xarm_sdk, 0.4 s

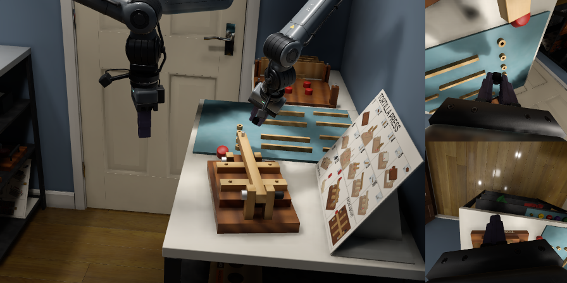R 400 -330 204, 0 0 -100, -96 29 0, 0. L 290 104 111, -52 11 -85, -76 -52 39, 19. Base. Camera 1439 -830 759, -74 50 -45, 54 84 5
right.set_servo_cartesian([400.1, -329.7, 204.4, 179.9, 0.1, -106.6])
right.set_gripper_position(0)
left.set_servo_cartesian([290.2, 104.4, 110.7, 155.1, 20.5, -65.1])
left.set_gripper_position(171)
base.move(0.0, 0.0, 0.0)

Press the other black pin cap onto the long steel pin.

right.set_servo_cartesian([400.3, -329.9, 203.8, 179.9, 0.0, -106.6])
left.set_servo_cartesian([323.5, 99.6, 104.6, 151.6, 5.5, -73.7])
left.set_gripper_position(0)
base.move(-0.1, -0.1, 0.0)
